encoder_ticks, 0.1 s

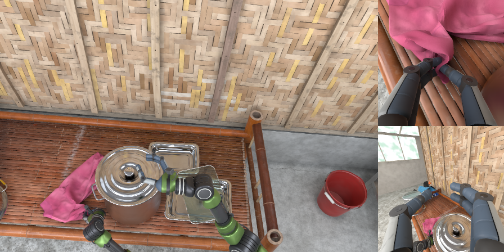R joints -59 109 36 41 -60 66, 450 495 694, 59 81 4, 81 -59 0, 35, tips 0 -27 146, 12 26 147, -12 26 146. L joints 62 43 83 45 -89 82, 498 821 26, 38 55 -74, 82 -57 0, 0, tips 0 4 146, 12 -7 148, -12 -6 147. Torso joints 10. Camera -176 384 1783, 60 -3 -80, 4 -100 7
1375,3288,2452,2516,1370,2800,35,0,-27,146,12,26,147,-12,26,146,2755,2539,2990,2555,1037,2976,0,0,4,146,12,-7,148,-12,-6,147,10

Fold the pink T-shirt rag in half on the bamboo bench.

1374,3289,2451,2516,1370,2800,35,0,-26,146,12,27,147,-12,26,147,2762,2522,3019,2559,1022,2983,0,0,-26,126,12,19,133,-12,19,134,10
